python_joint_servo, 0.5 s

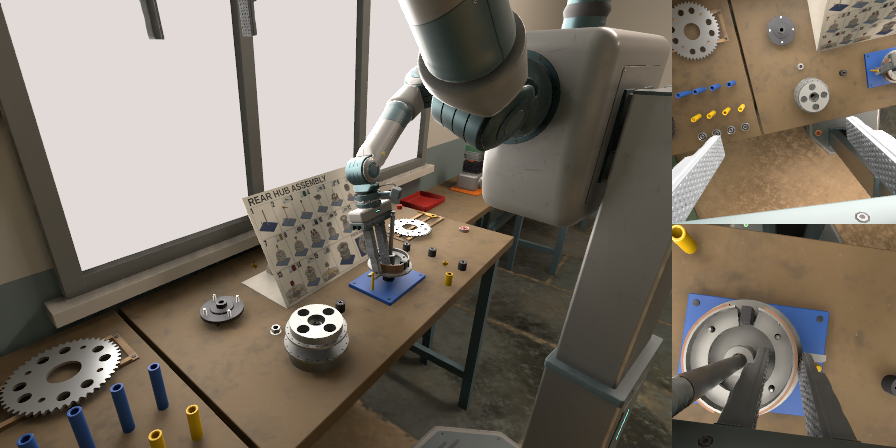R joints 91 -6 -125 99 -76 56 86, 384 94 75, -27 -5 -96, -16 99 -1, 31. L joints 23 129 -2 104 135 -100 17, 333 526 620, 3 -7 -100, 11 -99 7, 128. Torso joints 863. Base. Camera -228 752 579, 71 -58 -40, -63 -78 1
right.servo_j([1.587, -0.101, -2.175, 1.723, -1.320, 0.972, 1.499])
right.gripper.move(0.031)
left.servo_j([0.395, 2.246, -0.027, 1.819, 2.359, -1.739, 0.299])
left.gripper.move(0.128)
torso.move(0.863)
base.move(0.000, 0.000, 0.000)

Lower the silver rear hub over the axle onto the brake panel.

right.servo_j([1.585, -0.100, -2.176, 1.721, -1.320, 0.971, 1.497])
left.servo_j([0.616, 2.121, -0.285, 1.860, 2.297, -1.707, 0.368])
